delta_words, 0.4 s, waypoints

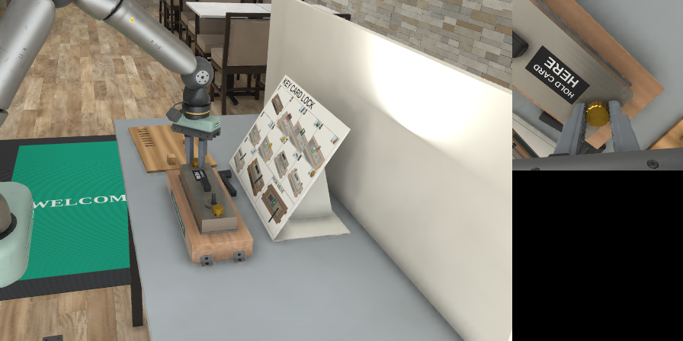R -115 561 1228, 1 100 0, -90 0 44, 23. Base. Camera 656, 3 43 90, 100 -6 0

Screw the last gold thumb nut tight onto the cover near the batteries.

R right 1 down 1 open 11 B500500500
